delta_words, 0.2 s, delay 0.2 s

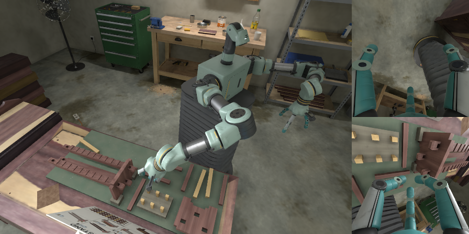R -105 775 478, -41 87 27, -60 -48 64, 23, tips 0 -19 147, 17 10 147, -17 10 147. L 667 740 788, 0 100 0, -72 0 -70, 142, tips 0 82 147, 71 -41 147, -71 -41 147. Base. Camera 969, 2 67 74, 100 -3 0

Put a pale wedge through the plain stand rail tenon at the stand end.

R right 90 down 76 near 46 tipaway 9 ccw 20 tipleft 4 close 1t500500500i500500500m500500500 L right 0 B500500500
